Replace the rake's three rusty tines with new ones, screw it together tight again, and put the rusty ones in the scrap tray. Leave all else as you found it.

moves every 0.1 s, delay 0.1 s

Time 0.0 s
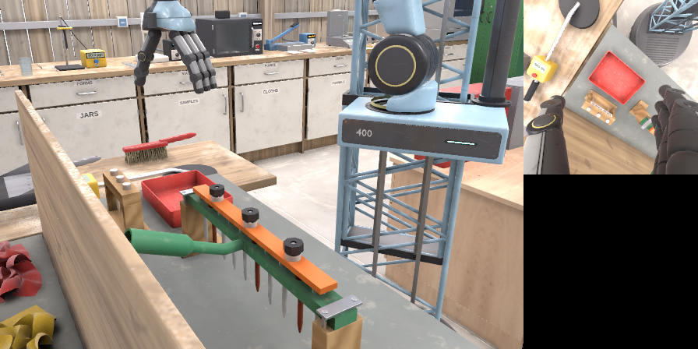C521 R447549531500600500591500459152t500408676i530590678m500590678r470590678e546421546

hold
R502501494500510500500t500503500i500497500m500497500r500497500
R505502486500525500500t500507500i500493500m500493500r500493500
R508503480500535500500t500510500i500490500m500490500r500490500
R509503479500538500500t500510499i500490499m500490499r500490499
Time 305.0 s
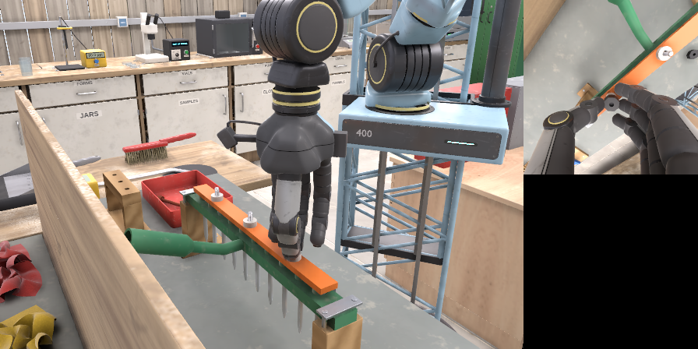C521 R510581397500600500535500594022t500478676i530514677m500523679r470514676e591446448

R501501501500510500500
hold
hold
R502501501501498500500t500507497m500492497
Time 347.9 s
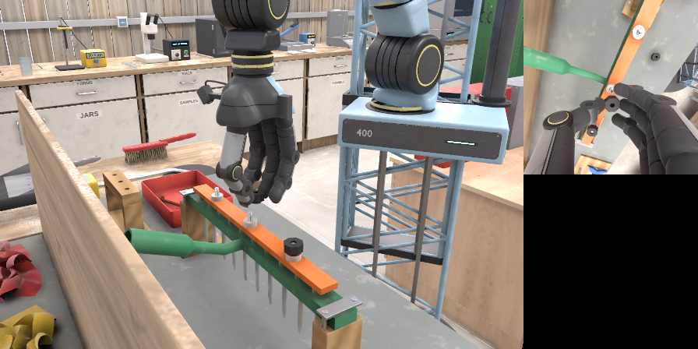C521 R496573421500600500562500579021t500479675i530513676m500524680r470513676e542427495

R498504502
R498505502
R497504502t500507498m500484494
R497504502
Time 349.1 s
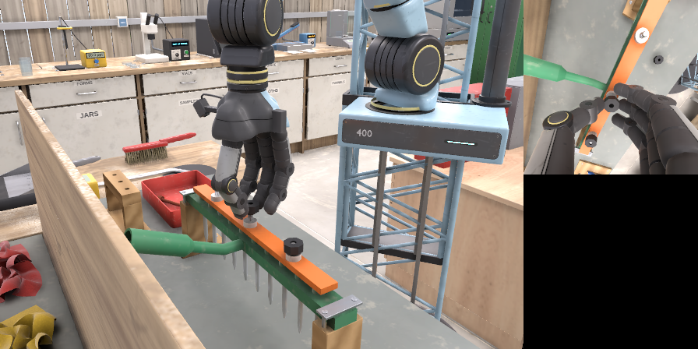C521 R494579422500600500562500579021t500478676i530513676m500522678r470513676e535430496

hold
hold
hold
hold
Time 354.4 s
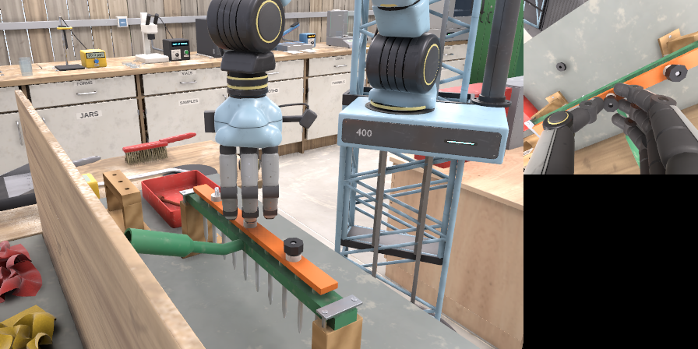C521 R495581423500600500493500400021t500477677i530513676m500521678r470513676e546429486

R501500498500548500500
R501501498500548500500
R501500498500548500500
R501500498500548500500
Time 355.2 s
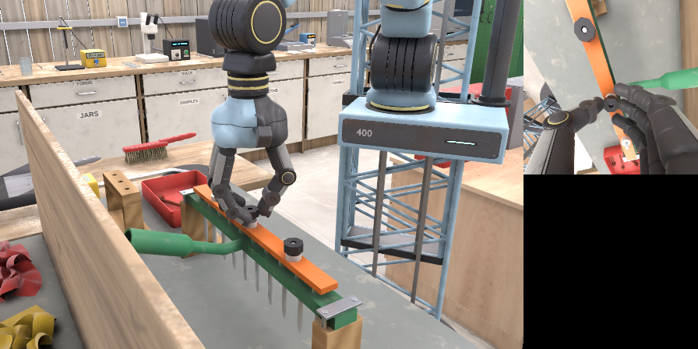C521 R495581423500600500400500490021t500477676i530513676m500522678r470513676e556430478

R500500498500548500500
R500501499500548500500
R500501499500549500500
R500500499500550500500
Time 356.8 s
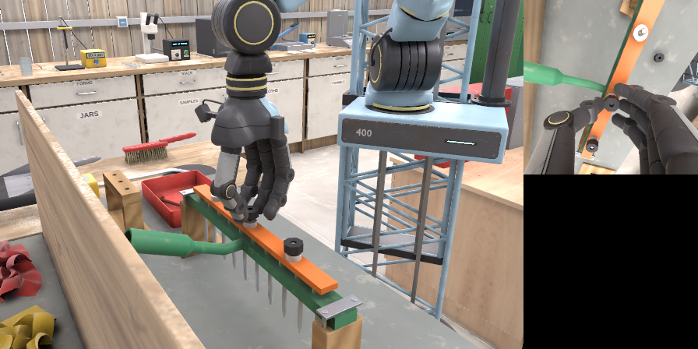C521 R494581423500600500565500576021t500478676i530513676m500523679r470513676e578439457

R500500500
hold
hold
R500500500500500500500
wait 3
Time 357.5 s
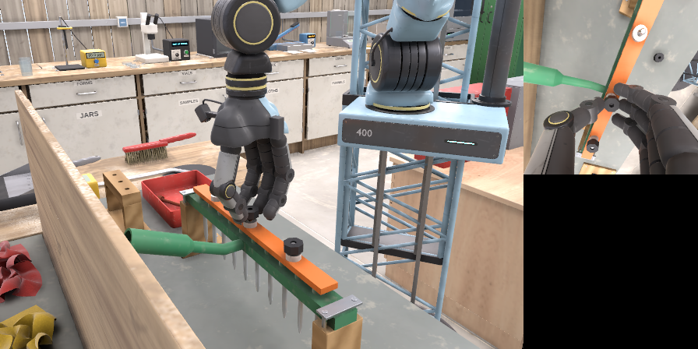C521 R494581423500600500566500575022t500478676i530513676m500523679r470513676e578439457

hold
R501500499500498500500t500505498m500493498
R502501499500496500500t500499500m500499500
R502501499500495500500i500501500m500501500r500501500
R502500500500494500500
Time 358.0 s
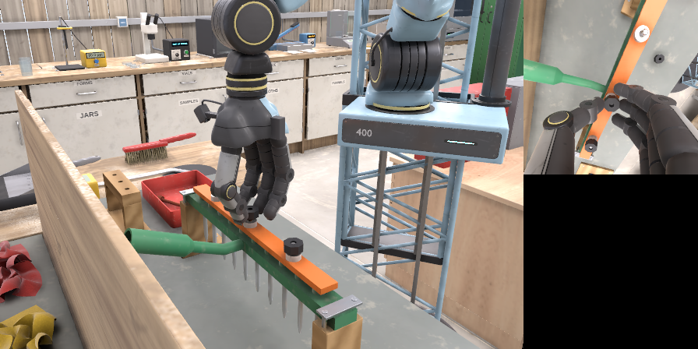C521 R494581423500600500563500578024t500477676i530513676m500524679r470513676e578439457

R501500500500486500500t500499500i500502500m500501500r500502500
R500500500500475500500i500502500m500501500r500502500
R500500500500463500500t500495499i500506500m500504499r500506500
R500500501500455500500t500492499i500512501m500507499r500511501
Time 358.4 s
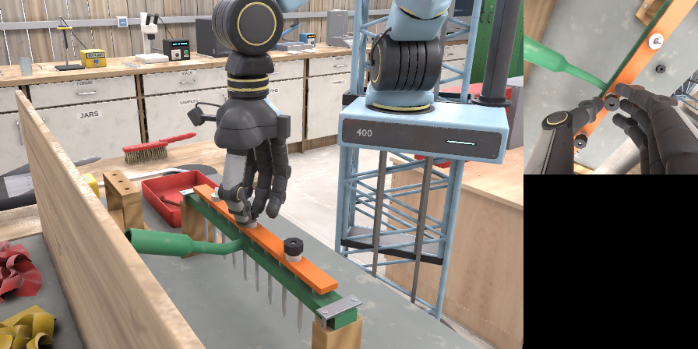C521 R495581423500600501540499592027t500475677i530515676m500526679r470515676e576438459

R500500501500451500500i500512501m500508499r500512501
R500500500499450500500i500509501m500504500r500509501
R500500500499450500500t500499500i500505501m500500501r500505501
R500499500500450500500m500497500
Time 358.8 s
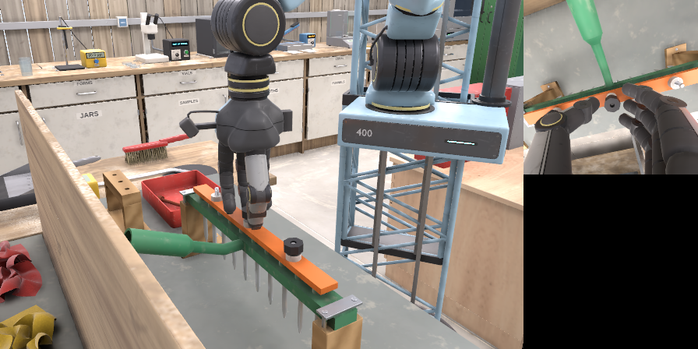C521 R495581423500600500470500595041t500468676i530528677m500532678r470528677e569434466

R500499500500450500500
R499500500500450500500
R499500501500450500500
R500500500500451500500
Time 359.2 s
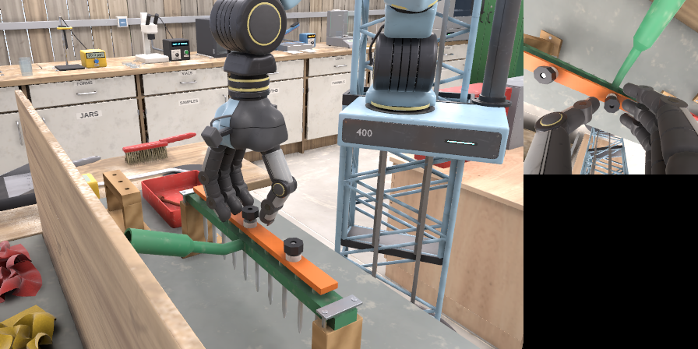C521 R495581423500600501414500551038t500468676i530529678m500530678r470529678e562431472

R501500500500452500500
R500500500500452500500
R499500500500452500500
R500500500500452500500
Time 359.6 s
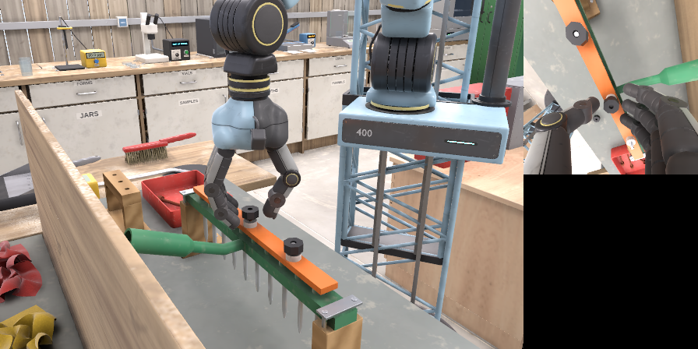C521 R495581423499600500402500483038t500468676i530529678m500530678r470529678e557430476

R500500501500452500500
R500500501500452500500
R500500500500452499500
R500500500500452499500
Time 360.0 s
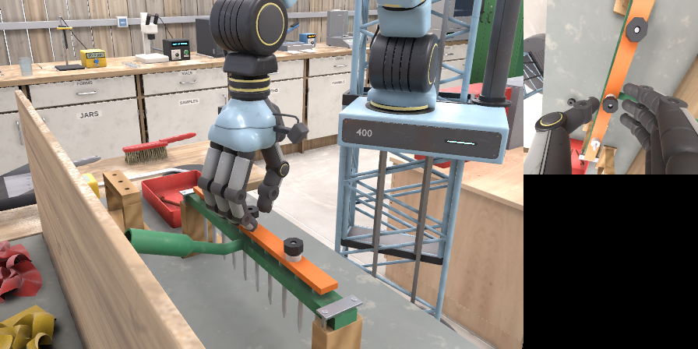C521 R495581423499600500436500423038t500468676i530529678m500530678r470529678e552429481

R500500500500452500500
R500500500500452500500
R500500500500453500500
R499500500500453500500
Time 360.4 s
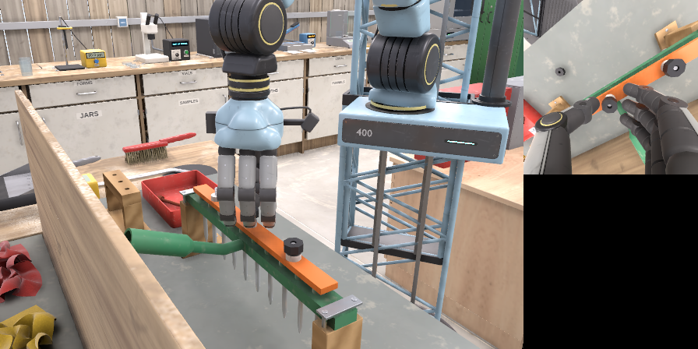C521 R495581423500600500501500400038t500468676i530529678m500530678r470529678e547429485

R500500501500452500500
R500500501500452500500
R500500500500452500500
R500500500500452500500
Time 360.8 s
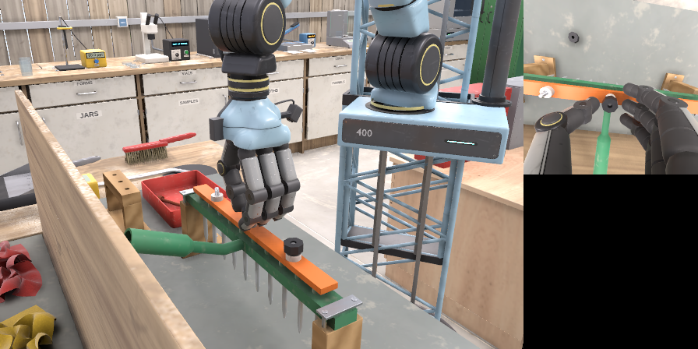C521 R495581423500600500565500424038t500468676i530529678m500530678r470529678e542429489

R500500500500452500500
R500500500500452500500
R500500500500452500500
R500500500500452500500
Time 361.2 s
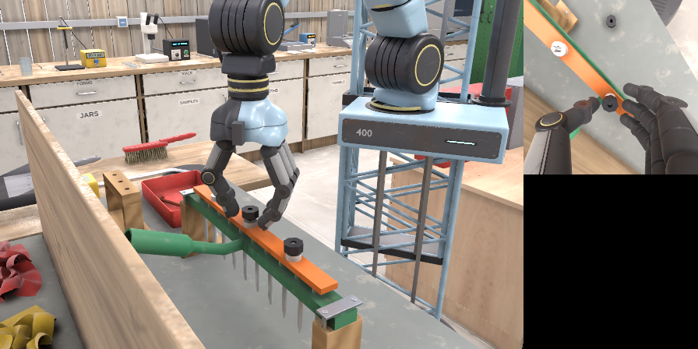C521 R495581423500600500599500484038t500468676i530529678m500530678r470529678e536430493

R500501500500451500500
R499501500500450500500
R499500500500450500500
R500500500500455500500
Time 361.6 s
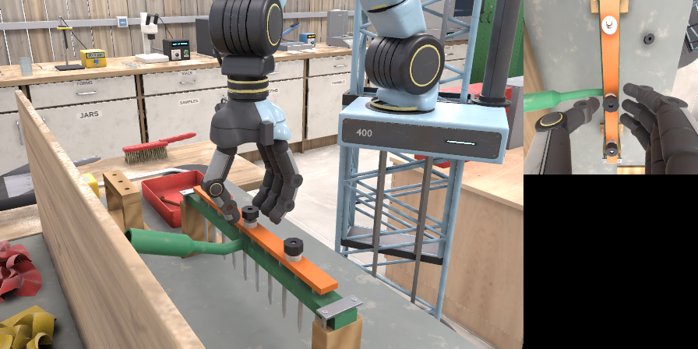C521 R495582423500600500584500554038t500468676i530529678m500530678r470529678e530431497

R501500500500472500500
hold
hold
hold
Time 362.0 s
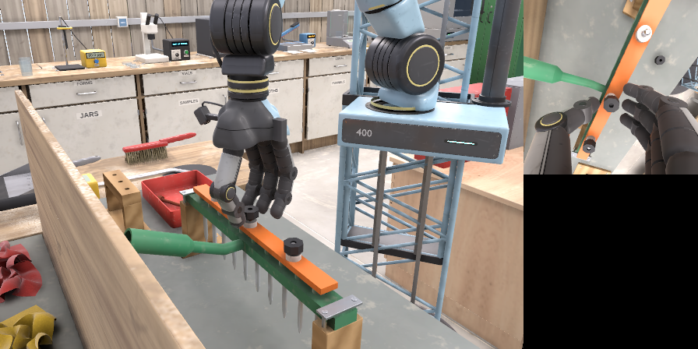C521 R495582423500600500562500579038t500468676i530529678m500530678r470529678e526432500

R500500500500502500500t500504500i500496500m500496500r500497500
R500500500500503500500t500507500i500493500m500493500r500493500
R500500500500504500500t500510500i500490500m500490500r500490500
R500500500500504500500t500504500i500498500m500497500r500498500
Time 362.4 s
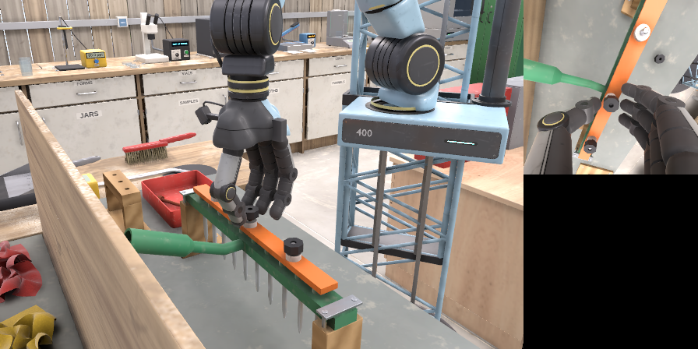C521 R495582423500600500564500577029t500473676i530525678m500525678r470525678e526432500

R500500500500503500500t500503499i500499499m500498499r500499499
R500500500500505500500t500506498i500498499m500497499r500499499
R500500500500514500500t500510496i500495498m500494498r500496498
R500500500500525500500i500496499r500496499
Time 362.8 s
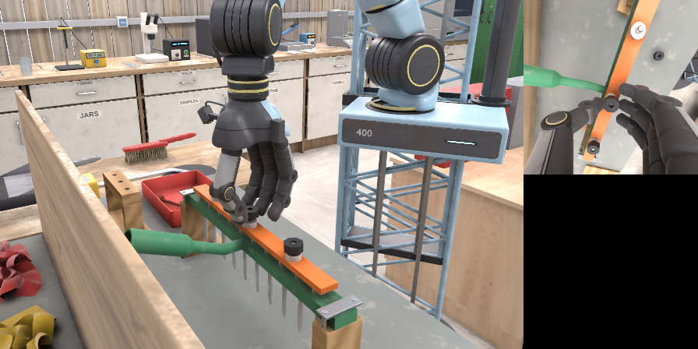C521 R495582423500600500570500572023t500477675i530521677m500523678r470521677e527432500

R500500501500536500500t500509497i500496499m500492498r500496499
R501499501500545500500
R501499501500550500500
R501499500500551500500t500509497
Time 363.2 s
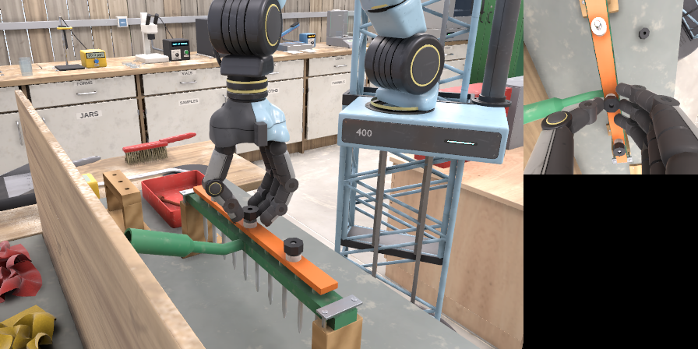C521 R494582423500600500597500525022t500477675i530517676m500523678r470517676e531431497

R501499500500550500500t500510497r500499500
R501499500500549500500
R502500500500548500500
R502500500500548500500i500499500m500492498
